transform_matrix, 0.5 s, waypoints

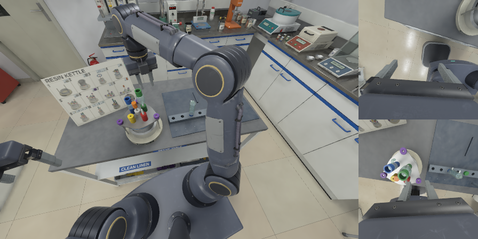R 488 -54 317, 0 0 -100, 8 -100 0, 36. L 271 340 286, 0 0 -100, 0 -100 0, 110. Base. Head -22 55. Camera 39 -26 659, 53 -22 -82, -37 -93 0
right matrix: 0.996 0.084 0.001 0.488 0.084 -0.996 -0.004 -0.054 0.001 0.004 -1.000 0.317; gripper: 0.036
left matrix: 1.000 0.000 -0.002 0.271 0.000 -1.000 -0.001 0.340 -0.002 0.001 -1.000 0.286; gripper: 0.110
base: 0.000 0.000 0.000
head: -0.384 0.960

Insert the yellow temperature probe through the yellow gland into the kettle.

right matrix: 1.000 -0.003 0.000 0.429 -0.003 -1.000 0.002 -0.232 0.000 -0.002 -1.000 0.265; gripper: 0.035
left matrix: 1.000 0.000 -0.002 0.271 0.000 -1.000 0.000 0.340 -0.002 0.000 -1.000 0.286
